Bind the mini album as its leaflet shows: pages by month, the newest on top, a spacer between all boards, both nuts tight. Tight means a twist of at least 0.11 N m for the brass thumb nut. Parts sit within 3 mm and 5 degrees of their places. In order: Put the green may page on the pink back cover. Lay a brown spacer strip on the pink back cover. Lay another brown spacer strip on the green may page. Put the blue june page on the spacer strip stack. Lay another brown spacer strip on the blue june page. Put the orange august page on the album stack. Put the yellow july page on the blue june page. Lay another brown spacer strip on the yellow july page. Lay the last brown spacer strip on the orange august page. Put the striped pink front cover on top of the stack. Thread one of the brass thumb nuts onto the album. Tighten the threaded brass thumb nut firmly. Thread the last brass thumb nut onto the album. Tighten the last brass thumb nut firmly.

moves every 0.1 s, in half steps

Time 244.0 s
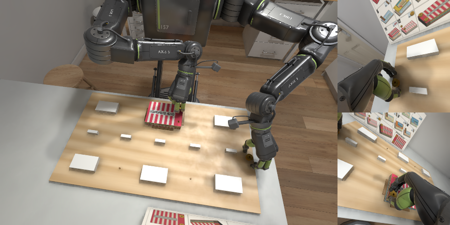C557 R514645349501600500466500406013t517533624i524558624m506564625r490543556l478542551e448582361 L574652297500600500463500593040t515481624i524426625m506426625r490460566l478461560e621581371

R496500502500478500500t500498500i500502500m500502500
R496500504500462500500t500496500i500504500m500504500e470484503
R497498506500438500500t499491500i500511501m500510500r500499502l500499502
R497498506502412500500t498489500i500514501r501496503l500499504e421472514
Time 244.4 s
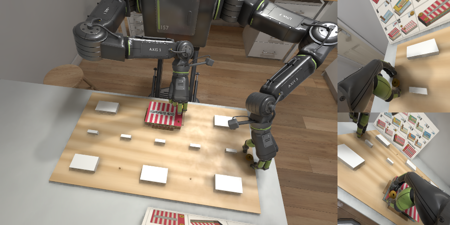C557 R514645349500600501501501400028t517526624i524565625m506571625r490542557l478541552e442579362 L574652297500600500463500593040t515481624i524426625m506426625r490460566l478461560e621581371

R497498506502398500500t498492500i500510501m500504500r500499505l500499503
R497498506500396498500t499497500i500504500r500499503l501499505
R497498508500402498500t499500500r500501505e430476527
R497496508500408498500m500499500l501499504e454464523
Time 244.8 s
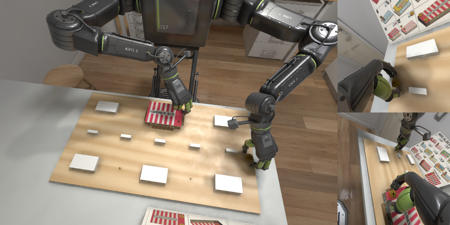C557 R513645350499600501569502427037t515521624i524572625m506573625r490541562l479540558e425574367 L574652297500600500463500593040t515481624i524426625m506426625r490460566l478461560e621581371

R497496506502420498500t500501500r500501503e476460517
R496496502502436498500r500500502e497450510
R496498500500446498500
R496496500498450496500r500499501
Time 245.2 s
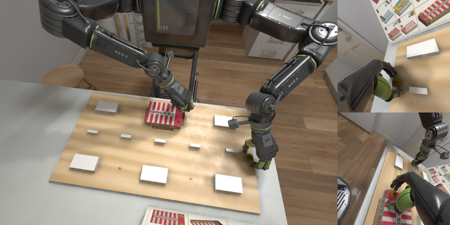C557 R513645350498600501595502467036t515521624i524572625m506572625r490541565l479539559e423564370 L575652297500600500463500593040t515481624i524426625m506426625r490460566l478461560e621581371

R496496500500450498500r500499501e482536500
R498496500500450498500e477580496
R498498502500446498500e487594495
R494498503500436500500
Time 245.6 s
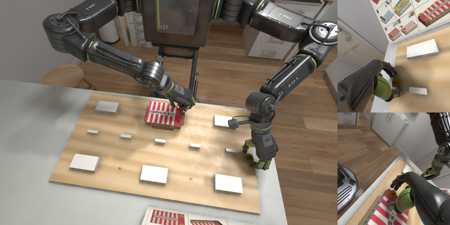C557 R512645350499600501600501507036t515521624i524572625m506572625r490540566l479539559e420578369 L574652297500600500463500593040t515481624i524426625m506426625r490460566l478461560e621581371

R494498503500424500500
R498498500500414500500
R498498498500408500500e566528477
R496498498500402498500
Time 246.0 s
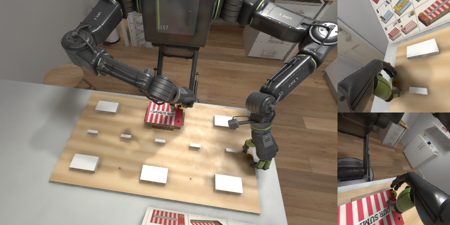C557 R511645349499600500574500567036t515521624i524572625m506572625r490540566l479539559e429587366 L575652297500600500463500593040t515481624i524426625m506426625r490460566l478461560e621581371

R496498498498396500500e590506479
R498500498498394500500
R498498498498404502500e591490488
R498498500498444502500
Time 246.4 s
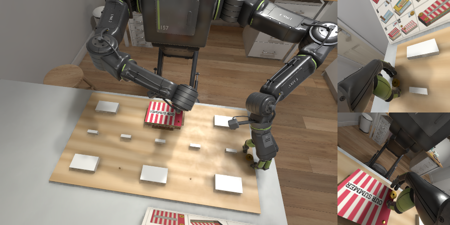C557 R511645349500600500511500599036t515521624i524572625m506572625r490540566l479539559e448588362 L575652297500600500463500593040t515481624i524426625m506426625r490460566l478461560e621581371

R498498500498482502500
hold
hold
R498500500t500506500i500494500m500493500
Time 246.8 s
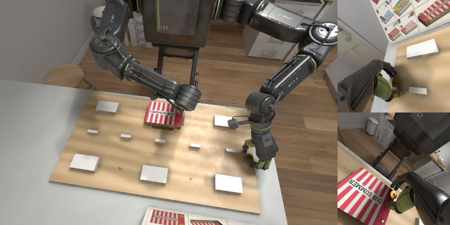C557 R511645349500600500508500600036t515521624i524572625m506572625r490540566l479539559e451588361 L574652297500600500463500593040t515481624i524426625m506426625r490460566l478461560e621581371

R498500502500508500500t500511500i500489500m500488500
R498500504500548500500t500511500i500489500m500489500
R498498504498590500500t500503500i500496500m500500499e417502511
R496498504498608500500t500499500i500501500m500497499
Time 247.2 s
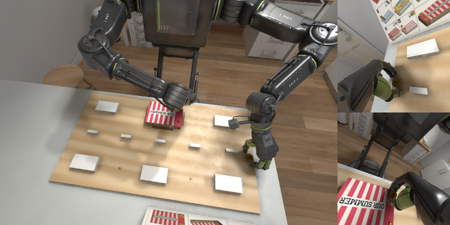C557 R511645349498600499551501586019t515530624i524562625m506566626r490540566l479539559e442588362 L575652297500600500463500593040t515481624i524426625m506426625r490460566l478461560e621581371

R498498504500612498500t501511496i499496498m500491496r500500499l500500499e400494524
R502498504500606498500t503524491i498489496m499484494r500500497l500500497
R502498502500598498500t504531486i498485494m499480491l501500497e434470523
R502496502500588498500t502528487r500500497
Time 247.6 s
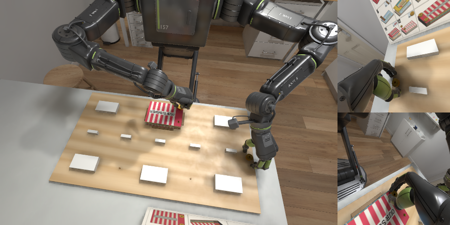C557 R512645350499600501597501526007t520538622i523556623m507565625r490540563l479539557e423585368 L574652297500600500463500593040t515481624i524426625m506426625r490460566l478461560e621581371

R502496498498578500500t499525489m499479491r500500497l501501498e471438513
R500498496498568500500t497522490i498492497m498479490l500500498e495426507
R498498496498558500500t497523490m497478490r500500497l500500498
R498500496498554500500t496522490i499494498m496479491r500500497l500500498e514438503
